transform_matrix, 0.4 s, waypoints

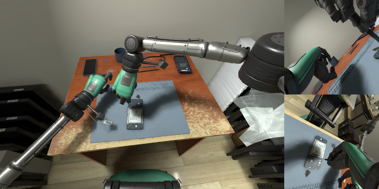R 439 61 847, 22 13 -97, -94 29 -17, 0, tips 15 36 125, 21 47 122, 4 52 123, -9 33 67, -19 34 62. L 555 162 822, 74 -24 -63, -53 37 -76, 11, tips 17 -29 106, 18 -65 108, 7 -44 74, -10 -40 66, -21 -39 60. Base. Head 0 44. Camera 148 0 1258, 60 0 -80, 0 -100 0
right matrix: -0.258 -0.941 0.218 0.439 -0.948 0.290 0.131 0.061 -0.187 -0.173 -0.967 0.847; gripper: 0.000; thumb: 0.015 0.036 0.125; index: 0.021 0.047 0.122; middle: 0.004 0.052 0.123; ring: -0.009 0.033 0.067; little: -0.019 0.034 0.062
left matrix: -0.416 -0.534 0.736 0.555 -0.898 0.369 -0.240 0.162 -0.143 -0.761 -0.633 0.822; gripper: 0.011; thumb: 0.017 -0.029 0.106; index: 0.018 -0.065 0.108; middle: 0.007 -0.044 0.074; ring: -0.010 -0.040 0.066; little: -0.021 -0.039 0.060
base: 0.000 0.000 0.000
head: 0.003 0.766

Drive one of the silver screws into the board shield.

right matrix: -0.461 -0.854 0.242 0.438 -0.868 0.491 0.079 0.061 -0.186 -0.174 -0.967 0.846; thumb: 0.015 0.041 0.123; index: 0.021 0.046 0.121; middle: 0.004 0.050 0.122; ring: -0.009 0.032 0.068; little: -0.019 0.033 0.063
left thumb: 0.017 -0.028 0.106
head: 0.004 0.766
